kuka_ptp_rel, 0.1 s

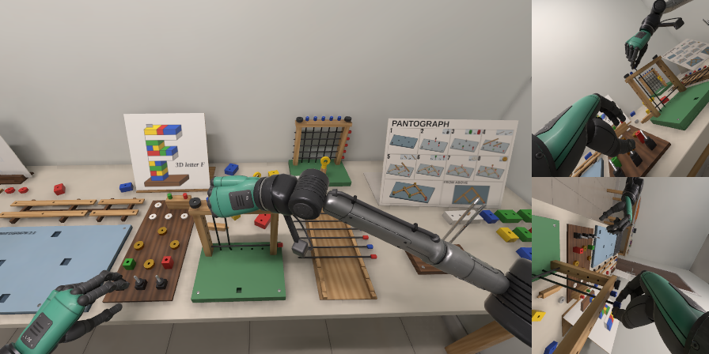R joints 52 33 -62 115 53 -37 -65, 477 97 1004, 79 37 -49, -41 91 2, 1, tips 15 36 124, 16 59 125, 6 45 63, -10 43 56, -22 42 51. L joints -37 2 36 120 112 -56 -93, 320 305 873, 67 -34 -66, -58 31 -75, 36, tips 19 -16 126, 21 -67 126, 4 -67 125, -9 -33 68, -20 -33 62. Torso joints 288. Base. Head 0 35. Camera 123 0 1353, 77 0 -64, 0 -100 0

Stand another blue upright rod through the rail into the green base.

R: PTP_REL {A1 -0.16, A2 -0.06, A3 -0.12, A4 -0.16, A5 -0.15, A6 0.20, A7 -0.09}
R: GRIP(0.0)
